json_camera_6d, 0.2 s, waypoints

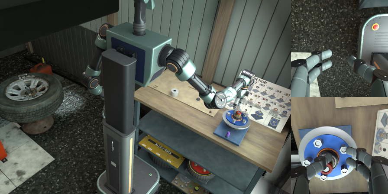R 612 55 1614, -6 78 63, 61 -47 64, 26, tips 0 -23 145, 12 20 146, -12 20 146. L -313 176 1963, -16 74 66, 72 54 -43, 30, tips 0 24 145, 12 -23 147, -12 -23 147. Base. Camera 2028, 6 -78 -62
{"right": {"position": [0.612, 0.055, 1.614], "rotation": [-0.790, -0.420, 0.446, 0.610, -0.469, 0.639], "gripper": 0.026, "thumb": [0.000, -0.023, 0.145], "index": [0.012, 0.020, 0.146], "middle": [-0.012, 0.020, 0.146]}, "left": {"position": [-0.313, 0.176, 1.963], "rotation": [0.670, -0.405, 0.622, 0.724, 0.543, -0.426], "gripper": 0.030, "thumb": [0.000, 0.024, 0.145], "index": [0.012, -0.023, 0.147], "middle": [-0.012, -0.023, 0.147]}, "base": [0.000, 0.000, 0.000]}

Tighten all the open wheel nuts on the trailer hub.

{"right": {"position": [0.614, 0.054, 1.615], "rotation": [-0.971, -0.191, 0.147, 0.233, -0.600, 0.765], "gripper": 0.022, "thumb": [0.000, -0.020, 0.144], "index": [0.012, 0.018, 0.146], "middle": [-0.012, 0.018, 0.145]}, "left": {"position": [-0.312, 0.176, 1.964], "rotation": [0.673, -0.400, 0.622, 0.719, 0.550, -0.425], "gripper": 0.030, "thumb": [0.000, 0.024, 0.146], "index": [0.012, -0.023, 0.147], "middle": [-0.012, -0.023, 0.147]}, "base": [0.000, 0.000, 0.000]}
